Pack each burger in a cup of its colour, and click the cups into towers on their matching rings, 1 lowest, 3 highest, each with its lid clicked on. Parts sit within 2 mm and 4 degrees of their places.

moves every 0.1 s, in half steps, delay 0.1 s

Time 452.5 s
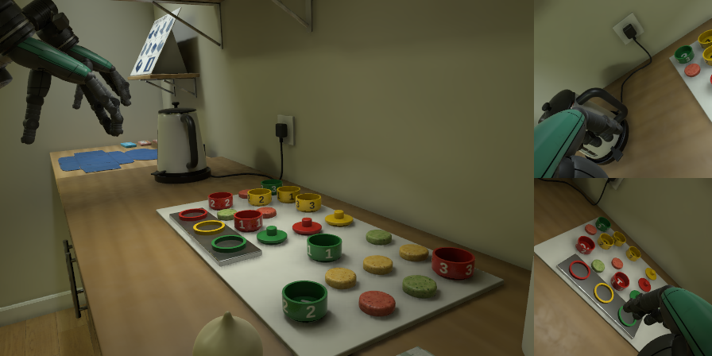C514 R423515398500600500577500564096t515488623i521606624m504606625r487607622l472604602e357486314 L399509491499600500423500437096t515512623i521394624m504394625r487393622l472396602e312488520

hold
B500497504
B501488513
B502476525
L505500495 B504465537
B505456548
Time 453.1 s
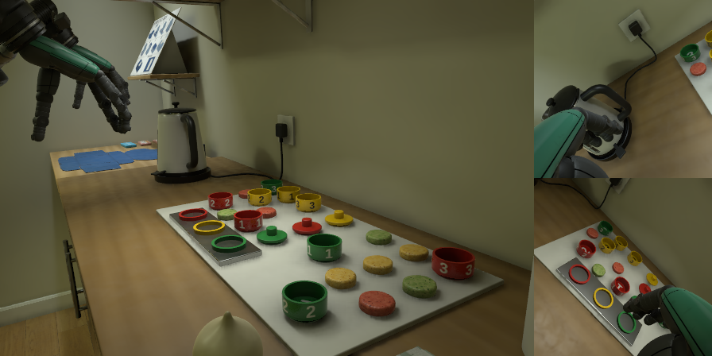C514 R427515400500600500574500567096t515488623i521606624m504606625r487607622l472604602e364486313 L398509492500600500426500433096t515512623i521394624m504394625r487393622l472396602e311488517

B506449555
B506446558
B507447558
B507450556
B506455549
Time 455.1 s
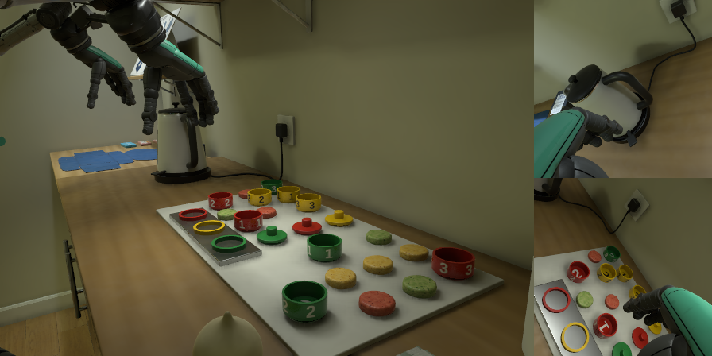C514 R458515415500600500550500586096t515488623i521606624m504606625r487604622l472604602e425486313 L403509493499600500449500414096t515512623i521394624m504394625r487393622l472396602e312488491

Ri502500500r502442458l507438483
Rr502464448l506450456
Rr501489463l503478457
Rr501499485l500499478
Rr501500496l500500494
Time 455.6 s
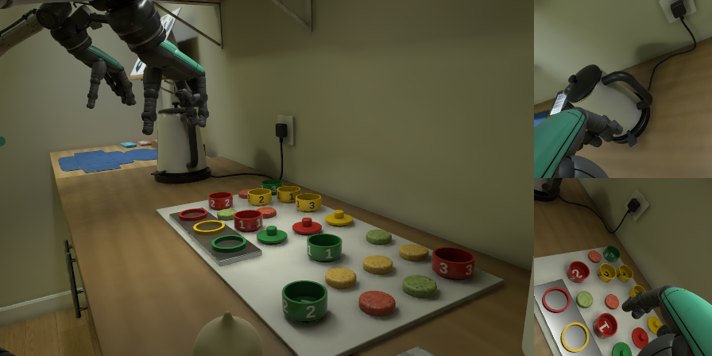C514 R458515415500600500550500586096t515488623i523606624m506606625r490540568l479538565e425486313 L403509493499600500449500414096t515512623i521394624m504394625r487393622l472396602e312488491

R504502499t500503501i500494501m500497500l500500496 L496498497
R521508493t500509501i500488501m500491500r500500499 L474496489
R541514489500502500500t500512501i501486501m500488500 L455492482
R562522482t500512500i501488500m500488500 L445490477
R578528478500502500500t500511500i500496500m500488500 L444490475
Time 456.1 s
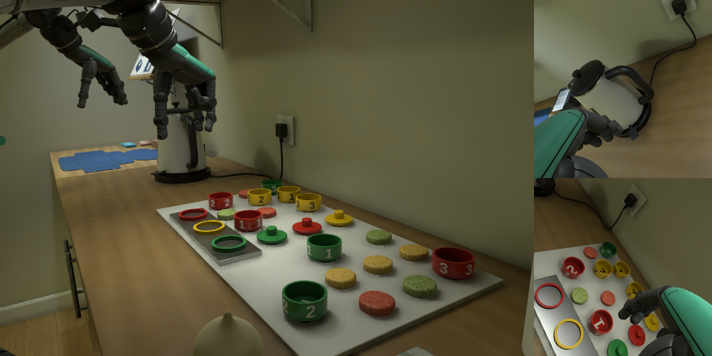C514 R464517413500600500551500586080t515498624i524592626m506596625r490540566l478539560e425487313 L397508491500600500449500414096t515512623i521394624m504394625r487393622l472396602e308488492

R589534474498504498500t500505500i500496500m500495500 L447492477
R595536474t500505500i500497500m501495500 L453494480
R597538473500504500500t500505500i500498500m500499500l501500499 L472496487
R597540473t500512500i499496500m500495500r500500498l501501498 L489498495
R599540471500504498500t500503500i500499500m500498500r499500500l500500499
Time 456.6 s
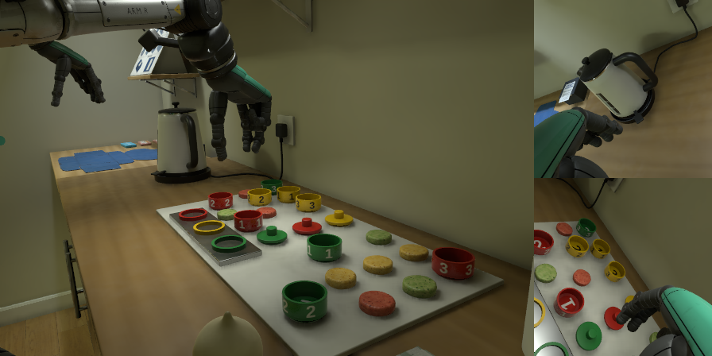C514 R487526406499600500553500585062t515509624i524586626m506587625r490540566l479539560e430491315 L386507487500600500449500414096t515512623i521394624m504394625r487393622l472396602e299489493

R599542471t500498500r500500501
R597542473500504498500l500500501
R594542476t500497500
R594544476500504498500
R593546474
